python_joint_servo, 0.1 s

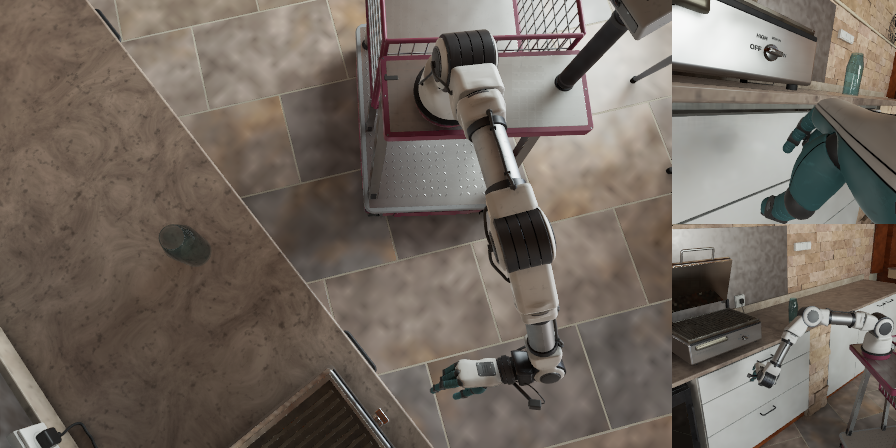R joints -5 72 17 73 91 -90 -5, 986 -142 779, 40 -56 -72, -27 -83 49, 37, tips 15 11 124, 15 83 125, 7 43 74, -10 40 66. Camera 835 -407 2070, -20 1 -98, 4 100 1
arm.servo_j([-0.081, 1.253, 0.301, 1.268, 1.583, -1.577, -0.096])
arm.gripper.move(0.037)
arm.move_thumb(0.015, 0.011, 0.124)
arm.move_index(0.015, 0.083, 0.125)
arm.move_middle(0.007, 0.043, 0.074)
arm.move_ring(-0.010, 0.040, 0.066)

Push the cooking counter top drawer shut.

finish()
